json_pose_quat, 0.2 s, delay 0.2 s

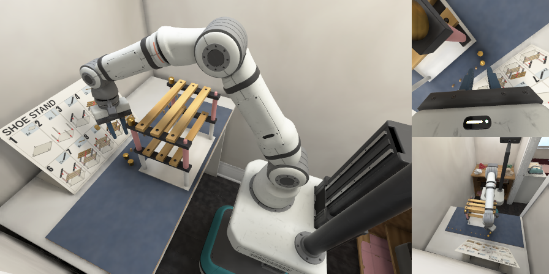R 635 62 1033, -8 7 -99, 57 82 1, 30. Base. Camera 198 428 1572, 20 -64 -74, -93 -35 6
{"arm": {"position": [0.635, 0.062, 1.033], "rotation": [0.048, -0.299, -0.953, -0.023], "gripper": 0.030}, "base": [0.000, 0.000, 0.000]}

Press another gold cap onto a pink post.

{"arm": {"position": [0.653, 0.058, 0.938], "rotation": [0.060, -0.377, -0.924, -0.027]}}
